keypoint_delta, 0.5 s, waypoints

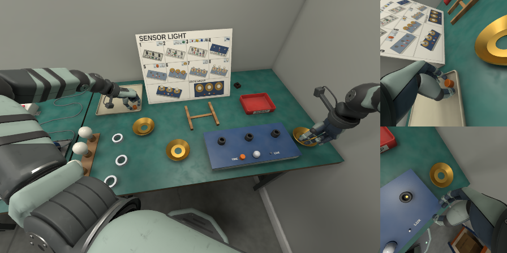R 396 445 264, -55 83 -11, 82 56 13, 26, tips 12 20 104, 20 59 105, 6 58 105, -8 34 55. L -269 528 502, 0 100 1, -79 1 -61, 16, tips 12 -20 104, 12 -60 106, 6 -36 62, -9 -34 55. Base. Head 22 54. Camera 546, 0 81 58, 100 0 0

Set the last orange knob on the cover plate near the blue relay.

R500500500496497499503503501t500500500i500501500m500500500r500500500 L500500499508500507492500494t500494500i501510500m500500500r500500500 B500500500
